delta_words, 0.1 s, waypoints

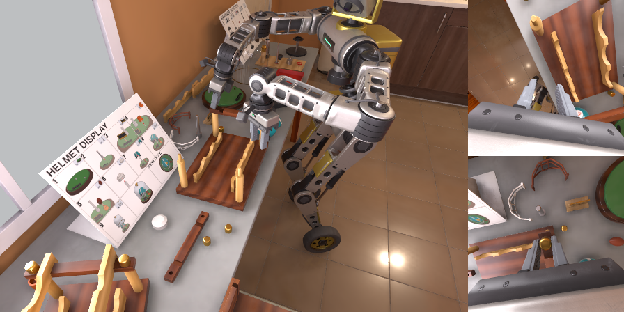R -72 604 969, -25 97 8, 32 0 95, 22. L 79 584 715, 0 100 0, -57 0 82, 39. Base. Camera 785, 0 67 74, 100 0 0

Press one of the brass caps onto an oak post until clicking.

R down 5 tipnear 1 close 22 L right 0 cw 1 open 1 B500500500
